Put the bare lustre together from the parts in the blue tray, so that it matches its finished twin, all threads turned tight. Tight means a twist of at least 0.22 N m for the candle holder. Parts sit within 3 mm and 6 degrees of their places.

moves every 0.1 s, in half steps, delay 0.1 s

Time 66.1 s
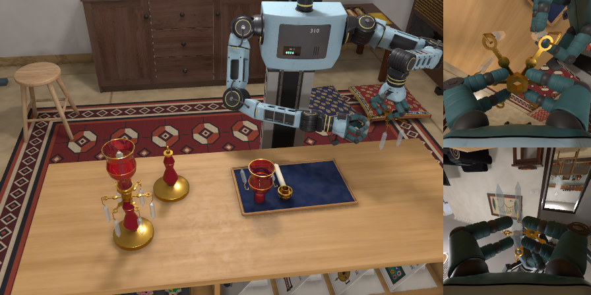C539 R635739567597498474526500597011t519487608i519514608m481514608r481487608e515741619 L648728572500600499428501569021t519519609i519481609m481481609r481519609e699694626

R498520500
R498518500
R498516500
R498512502
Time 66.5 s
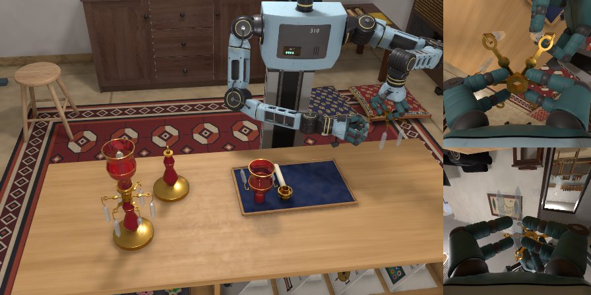C539 R635742567597498474526500597011t519487608i519514608m481514608r481487608e517743622 L648728573500600499428501569021t519519609i519481609m481481609r481519609e699694626

hold
hold
hold
R498504500500510500500
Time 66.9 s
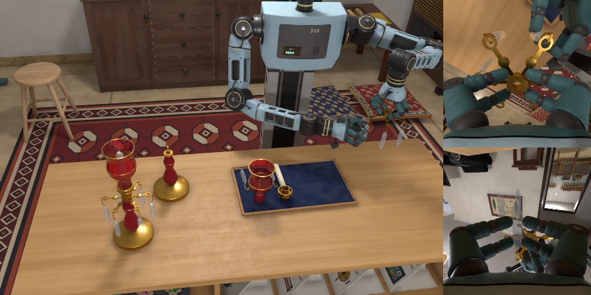C539 R635743567596498474526499597011t519487608i519514608m481514608r481487608e517743623 L648728573500600499428501569021t519519609i519481609m481481609r481519609e699694626

R498504500500520500500t500501499
R498504500i500499500m500499500r500501500
R496504500498512498500t500499500i500501500m500501500r500499500
Rt500496500i500503500m500503500r500497500
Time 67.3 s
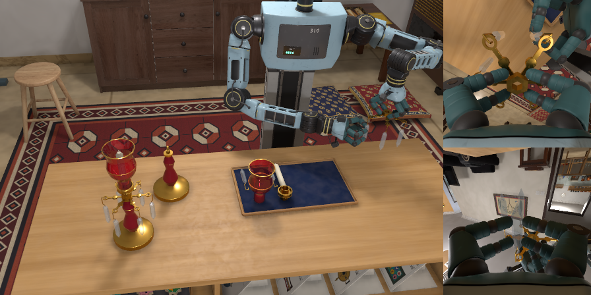C539 R635743567594498466534499594011t519487608i519515608m481514609r481487608e516742622 L648728573500600499428501569021t519519609i519481609m481481609r481519609e699694626

Rt500494501i500505500m500505500r500495500
Rt500493501i500506500m500506500r500493500
Ri500504500
Ri500502500
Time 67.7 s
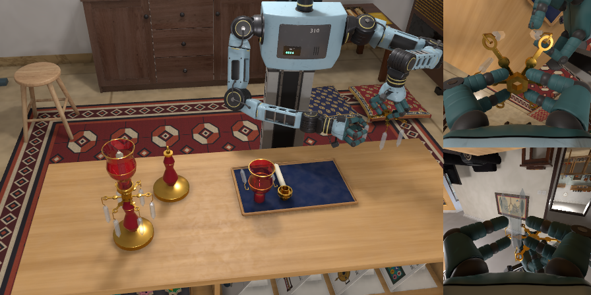C539 R635743567594498465535500594023t519480609i519520608m481519609r481481609e516743623 L648728573500600499428501569021t519519609i519481609m481481609r481519609e699694626

R496504502
R482504507i500500501
R466504513500500502500
R445504518492494512500
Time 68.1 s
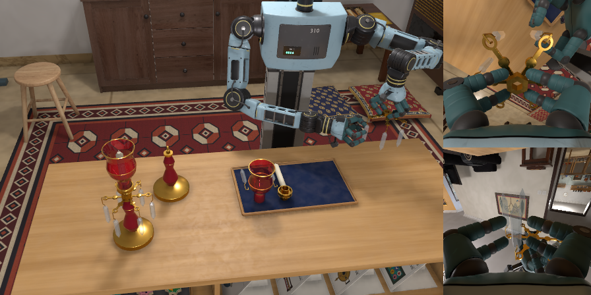C539 R633744567594498465535500594026t519479609i519521609m481521609r481479609e515743623 L648728572500600499428501569021t519519609i519481609m481481609r481519609e699694626

R429506518485486522500
R418510511475476535500
R412514503466468543500
R408516493458464549500 L500500502500496500500
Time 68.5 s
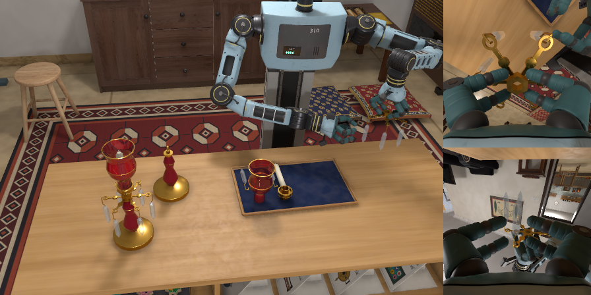C539 R623744570596507472527512595026t519479609i519521609m481521609r481479609e501733613 L648728572500600499428501569021t519519609i519481609m481481609r481519609e699694626

R406516489454462548500t500501500m500499500r500501500 L500500504500490500500
R406518487450460546500t500502499i500497498m500497499r500503499 L498500504500484500500
R404520487448458544500t500503500i500497500m500497500r500503500 L498500504500480500500
R403522483449456542500t500501499i500497499m500498499r500502499 L498500502500474500500
